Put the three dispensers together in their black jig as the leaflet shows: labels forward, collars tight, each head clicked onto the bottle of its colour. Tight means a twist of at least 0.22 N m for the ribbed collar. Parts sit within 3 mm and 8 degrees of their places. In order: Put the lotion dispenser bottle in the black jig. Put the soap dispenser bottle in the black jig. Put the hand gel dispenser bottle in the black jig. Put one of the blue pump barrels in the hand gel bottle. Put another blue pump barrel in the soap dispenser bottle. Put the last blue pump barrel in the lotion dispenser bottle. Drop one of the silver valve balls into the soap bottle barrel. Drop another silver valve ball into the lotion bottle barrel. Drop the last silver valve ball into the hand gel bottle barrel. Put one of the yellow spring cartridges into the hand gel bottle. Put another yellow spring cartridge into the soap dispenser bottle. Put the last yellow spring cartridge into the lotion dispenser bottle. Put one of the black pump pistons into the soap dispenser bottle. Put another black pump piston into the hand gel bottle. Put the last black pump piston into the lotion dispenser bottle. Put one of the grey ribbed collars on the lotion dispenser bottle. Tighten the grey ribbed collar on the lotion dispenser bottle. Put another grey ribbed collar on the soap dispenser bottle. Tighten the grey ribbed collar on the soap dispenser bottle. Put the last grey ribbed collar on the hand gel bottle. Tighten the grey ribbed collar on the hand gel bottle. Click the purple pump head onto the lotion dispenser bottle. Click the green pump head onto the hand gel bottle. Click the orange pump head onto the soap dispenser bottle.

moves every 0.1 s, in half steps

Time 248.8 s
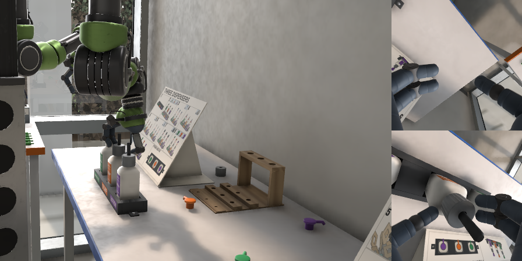C512 R445582571464591518420460545046t500468629i512531631m488531631e450517482 L397553658500600500410500544045t500532630i512469631m488469631e373518576

R500500497501358499500
R500500497501358499500
R500500497501356499500
R500498497501356499500
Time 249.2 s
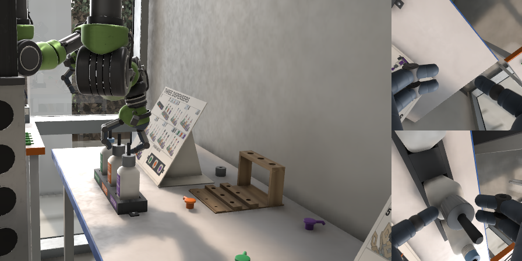C512 R445582570461591490411460480046t500468629i512531631m488531631e450517486 L397553658500600500410500544045t500532630i512469631m488469631e373518576

R500498500501358499500
R501498499501358499500
R499500499501358499500
R499500499501378499500t500505500i500495500m500495500
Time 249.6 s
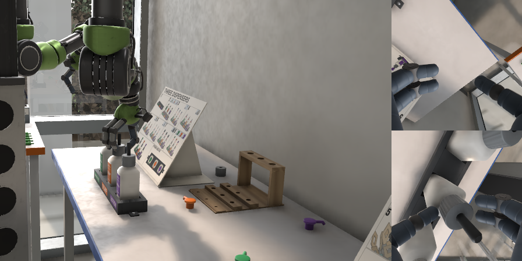C512 R446582570485592463464460416046t500468629i512531631m488531631e451518489 L397553658500600500410500544045t500532630i512469631m488469631e373518576

R500502497503422500500
Rt500505500i500495500m500495500
Rt500505500i500495500m500495500
R501500499t500505500i500495500m500495500
